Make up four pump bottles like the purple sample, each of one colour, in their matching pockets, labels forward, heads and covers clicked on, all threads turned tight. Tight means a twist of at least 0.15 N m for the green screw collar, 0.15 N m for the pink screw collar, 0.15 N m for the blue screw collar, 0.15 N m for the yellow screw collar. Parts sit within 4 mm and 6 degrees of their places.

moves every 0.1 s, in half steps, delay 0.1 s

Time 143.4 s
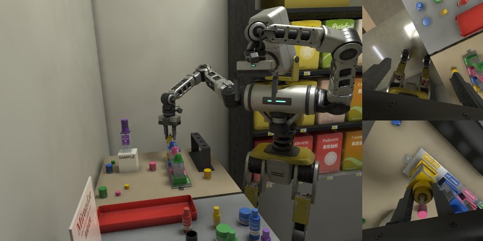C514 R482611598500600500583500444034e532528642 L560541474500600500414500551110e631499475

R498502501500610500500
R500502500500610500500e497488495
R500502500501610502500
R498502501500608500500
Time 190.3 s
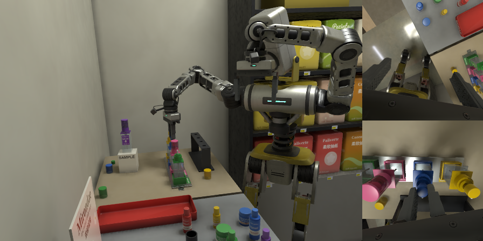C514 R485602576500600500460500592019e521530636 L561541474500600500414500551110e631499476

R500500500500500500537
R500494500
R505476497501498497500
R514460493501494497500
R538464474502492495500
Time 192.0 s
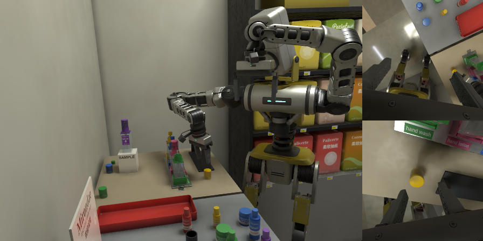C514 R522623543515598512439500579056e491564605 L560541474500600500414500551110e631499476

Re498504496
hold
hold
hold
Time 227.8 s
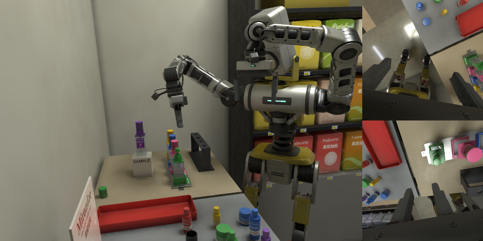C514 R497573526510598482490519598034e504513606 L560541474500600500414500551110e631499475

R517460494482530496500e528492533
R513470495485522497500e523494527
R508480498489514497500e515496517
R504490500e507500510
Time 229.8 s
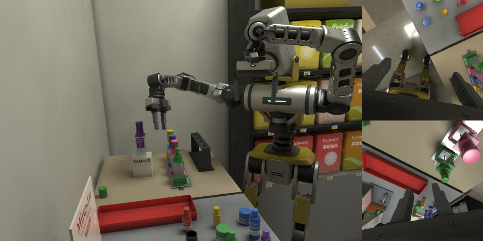C514 R474581535508592462568523570034e501538621 L560541474500600500414500551110e631499475

R470580486519528485500e463564454
R477574478524524490500e467558445
R484564472525520496500e468544438 Le498498501
R486554469525516501500e471532436
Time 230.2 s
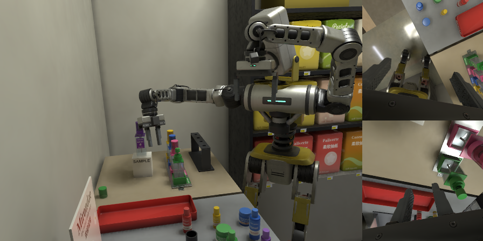C514 R468598531511596475582505557034e493553611 L560541474500600500414500551110e631499475

R485538467525514505500e475520434
R487530471522512509500e480510440
R487518475519510510500e486500451
R490510480516508510500e490498458
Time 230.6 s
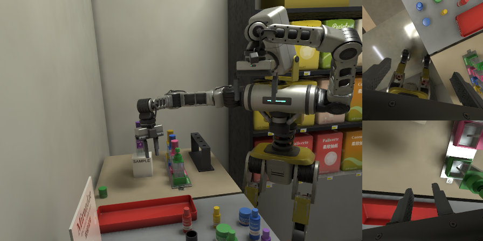C514 R465606525505600492587499549034e488558597 L560541474500600500414500551110e631499476

R493504486511506508500e493500470
R495502491507504505500e496496484
Re499496494
hold
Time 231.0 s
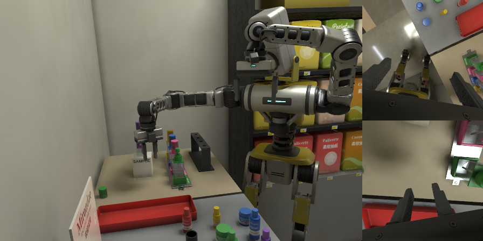C514 R463607522500600500589500545034e487557590 L560541474500600500414500551110e631499476

hold
hold
R497500504504502503540
R486504521523512510540
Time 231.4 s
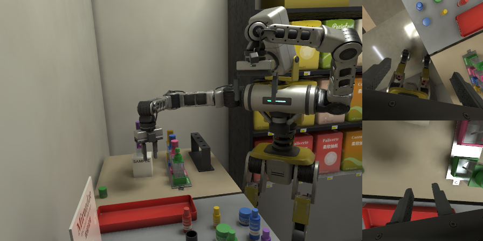C514 R463607522500600500589500545034e487557590 L560541474500600500414500551110e631499476

R473506539542522516540
R454498551550526519540
R444490556553526520536
R452508559556524516500
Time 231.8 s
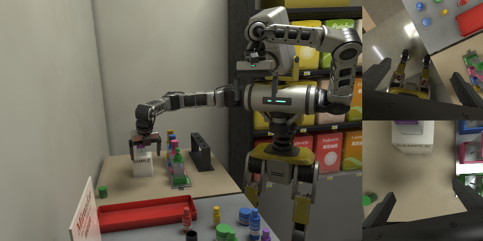C514 R455607531490594532596500530110e486558583 L560541474500600500414500551110e631499476

R468532559556524512500e500502439
R483546554556526509500e505500432
R492542545554524508500e511506425
R498524526532514506500e507504449
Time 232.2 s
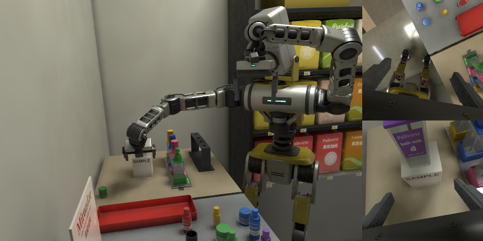C514 R449614543493571570599499510110e486558569 L560541474500600500414500551110e631499476

R497506508510504502500
hold
hold
hold
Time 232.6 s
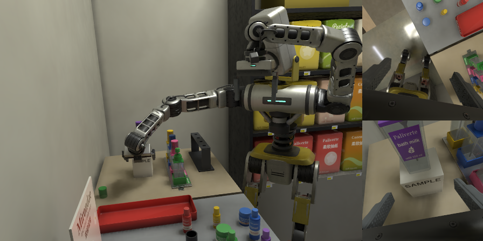C514 R449616545495564577600500506110e487559562 L560541475500600500414500551110e631499476

hold
R501510511
R499520525e496496518
R498538544e495500530
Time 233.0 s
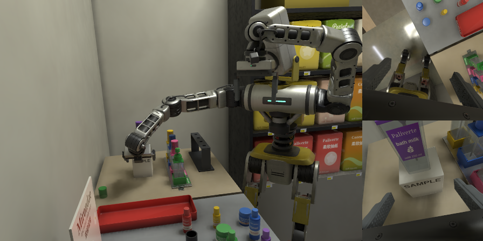C514 R449617547495564576600500507110e487559563 L560541474500600500414500551110e631499476

R496548558
R497542551
R498526530
R499512512
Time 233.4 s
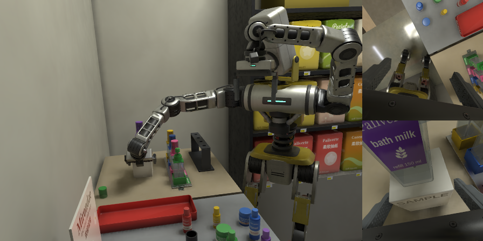C514 R448626557495564576600500506110e486560570 L560541475500600500414500551110e631499476

hold
hold
hold
R500500500500502500473
hold
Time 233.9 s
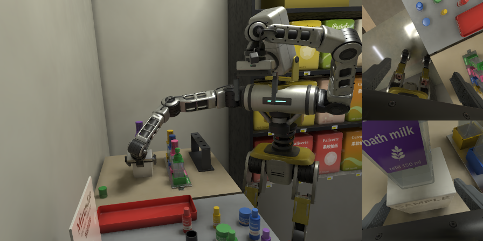C514 R448627558495564576600500506110e486561571 L560541474500600500414500551110e631499476

hold
R498500501
R496500505
R490500507
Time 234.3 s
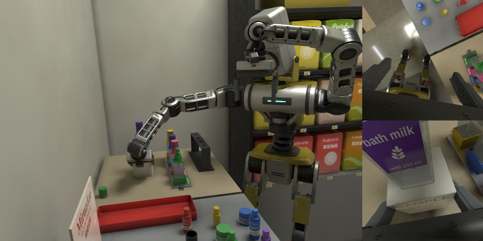C514 R448627558496564576600500506090e486561571 L560541474500600500414500551110e631499476

R484500513500500500504
R476500519
R469500523
R465500525
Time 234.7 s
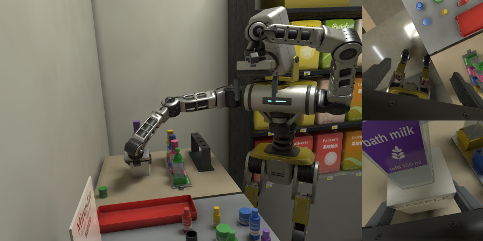C514 R444627562496564576600500505090e486561571 L560541474500600500414500551110e631499476

R462498526
R461498529
R463500528
R465500525
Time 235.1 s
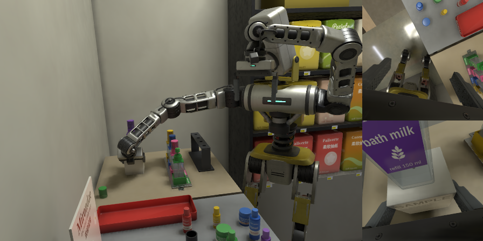C514 R435627568496564576600500505090e486562571 L560541474500600500414500551110e631499476

R469500523
R473500518
R481498515
R487500509
